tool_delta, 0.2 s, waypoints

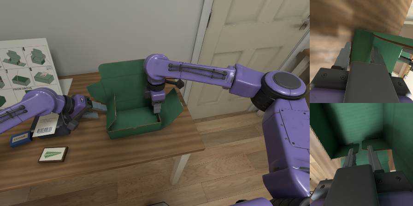R 5 492 403, 0 100 1, -20 -1 98, 31. L -233 493 378, 54 75 39, 76 -63 16, 49. Base. Camera 567, 0 76 65, 100 0 0

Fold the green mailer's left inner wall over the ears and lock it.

R499500509501500501502 L492523527510508503504 B500500500
